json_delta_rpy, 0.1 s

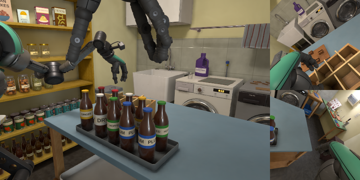R 400 -300 356, 0 0 -100, 100 0 0, 96, tips 15 -12 123, 21 106 124, 4 106 125, -13 107 122, -28 104 102. L 510 317 194, 4 1 -100, -73 -68 -3, 41, tips 15 -19 124, 24 -75 126, 6 -76 125, -10 -40 66, -22 -39 59. Base. Camera 359 -559 368, 25 94 -25, 97 -25 1

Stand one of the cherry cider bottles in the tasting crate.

{"left": {"position": {"x": -9.2, "y": -7.6, "z": 7.1}, "rotation": {"roll": 0.0, "pitch": 0.2, "yaw": -4.0}, "grip": 0.45}}
